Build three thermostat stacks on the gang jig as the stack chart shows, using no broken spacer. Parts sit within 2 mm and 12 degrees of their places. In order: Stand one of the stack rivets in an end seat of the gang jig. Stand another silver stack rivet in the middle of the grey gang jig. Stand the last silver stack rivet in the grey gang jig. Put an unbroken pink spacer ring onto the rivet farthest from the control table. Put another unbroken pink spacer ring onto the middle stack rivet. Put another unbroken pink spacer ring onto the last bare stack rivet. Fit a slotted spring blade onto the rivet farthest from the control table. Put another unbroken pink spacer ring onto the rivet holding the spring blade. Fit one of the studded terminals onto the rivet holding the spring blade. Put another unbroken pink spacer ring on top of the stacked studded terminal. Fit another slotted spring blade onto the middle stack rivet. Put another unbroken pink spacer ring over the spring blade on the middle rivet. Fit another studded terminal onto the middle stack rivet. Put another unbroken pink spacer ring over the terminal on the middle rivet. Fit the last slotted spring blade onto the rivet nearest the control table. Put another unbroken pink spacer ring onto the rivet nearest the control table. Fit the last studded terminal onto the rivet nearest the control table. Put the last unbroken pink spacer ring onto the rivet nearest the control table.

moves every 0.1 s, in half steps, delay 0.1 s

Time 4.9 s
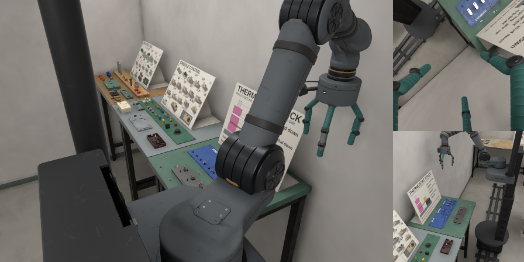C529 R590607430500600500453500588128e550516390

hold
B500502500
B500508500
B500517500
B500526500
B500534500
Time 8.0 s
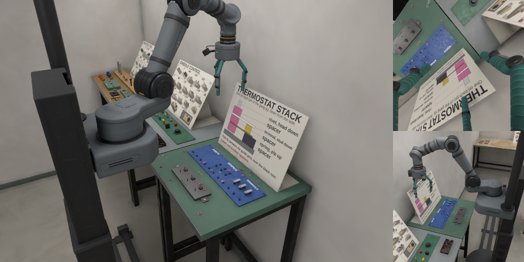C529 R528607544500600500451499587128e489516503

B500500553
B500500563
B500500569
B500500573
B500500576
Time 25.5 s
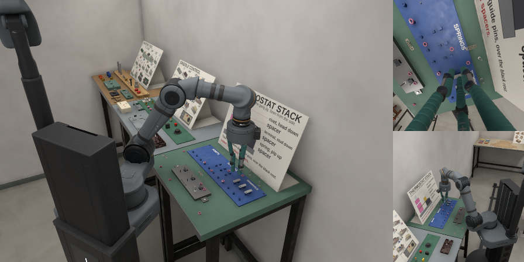C529 R539664479500600501559500581019e479589485

R557506526500444500500
R549510523502452499500
R537514516501462497500
R525518510501474497500
R514516506502486499500
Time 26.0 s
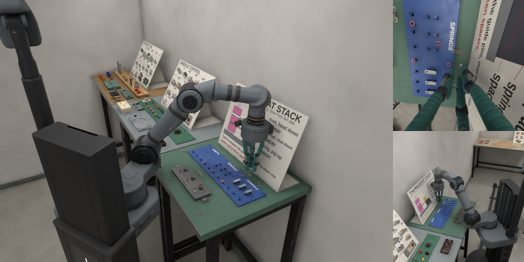C529 R551667485499600500518500598019e493593486

R506508504
hold
R500500500499500498500
hold
hold
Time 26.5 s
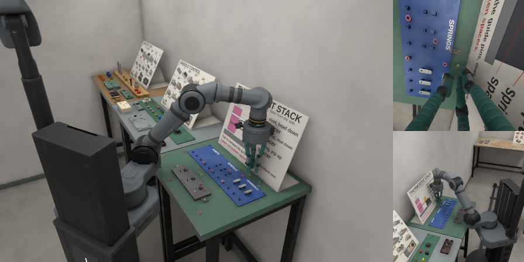C529 R553669486500600500514500599019e494595487

R496502502500494500500
R492506506500486500500
R493512508500486500500
R495516507500488500500
R497518504
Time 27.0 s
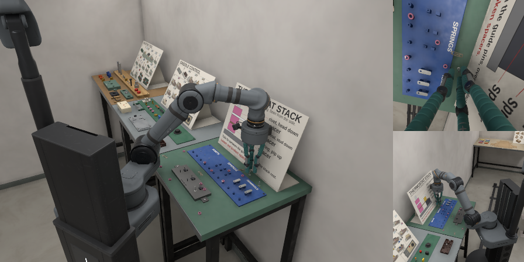C529 R552670487500600500506500600019e493594487

R498514501
R500508500
hold
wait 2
R500500500500500500481
hold
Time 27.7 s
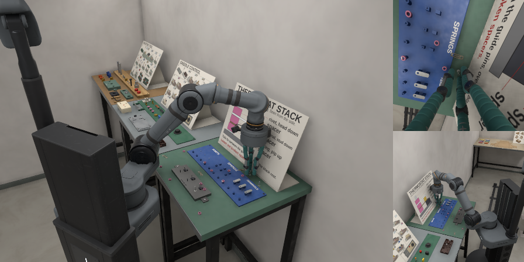C529 R551673487500600500504500600019e493595488

hold
hold
hold
hold
hold
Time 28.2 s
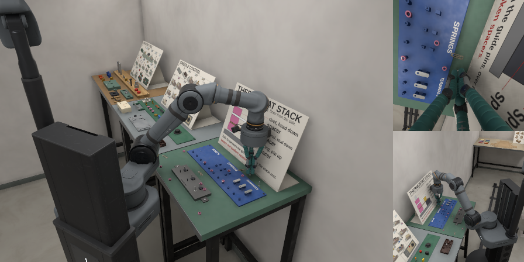C529 R551673487500600500504500600003e493595488

hold
hold
hold
R497488499
R497468499
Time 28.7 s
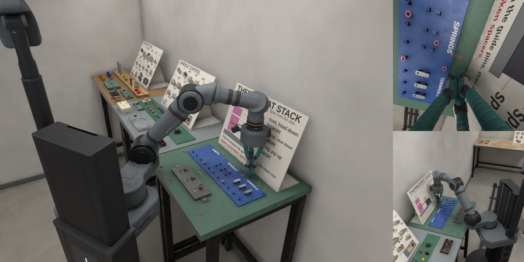C529 R551673487500600500504500600003e493595488

R478456495
R441458489
R412470483
R399482480
R396494479
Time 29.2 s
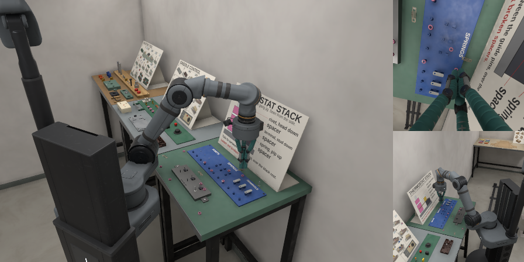C529 R541664485501600501504499600002e481588487

R396500479
R396502479
R396500479
R396500479
R396502479
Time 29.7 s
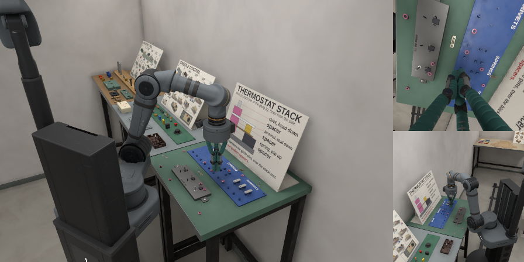C529 R514663479501600501504499600002e455580487

R406504481
R421506483
R440510487
R461516492
R478514495
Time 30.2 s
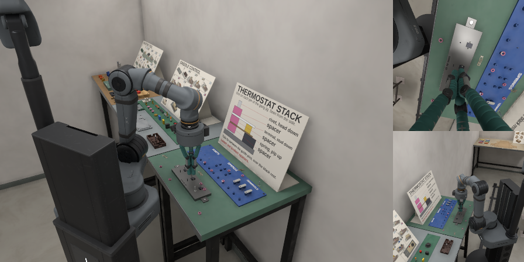C529 R491664474501600501504499600002e435578490

R490508498
hold
hold
hold
R500502500
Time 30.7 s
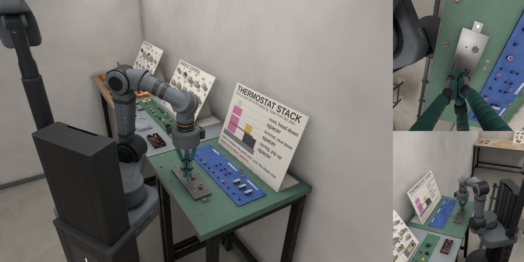C529 R488666474500600500504500600002e434578490

R502504499
R500506500
R500508500
R500508500
R500506500
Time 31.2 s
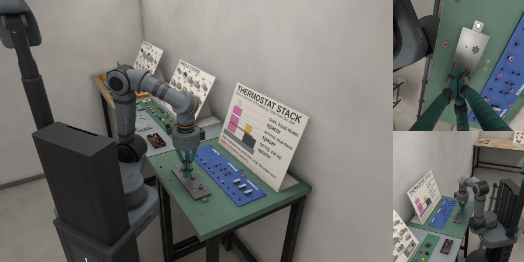C529 R488668473500600500504500600002e434578490

R500504500
R500502500502500499500
hold
hold
R500504500
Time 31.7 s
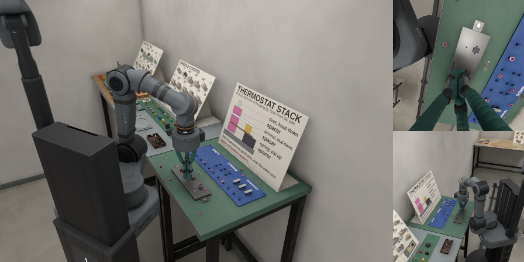C529 R488668473500600501504499600002e434578490

R502508499
R502508499
R502506499
hold
hold
R500502500500500500513
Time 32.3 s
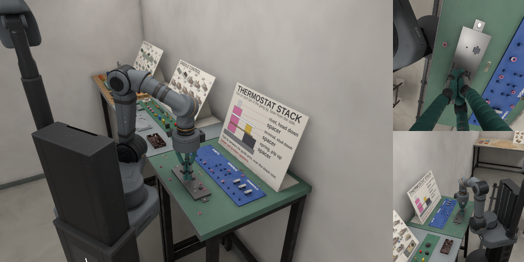C529 R488670473500600501504499600002e435578490

hold
R500502500
hold
R500498500
R500482500
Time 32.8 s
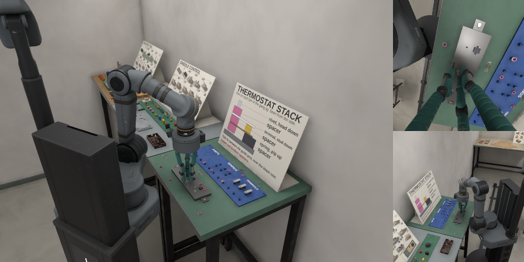C529 R488670473500600501504499600019e435578490

R500464500
R500462500
R500472500
R500486500
hold
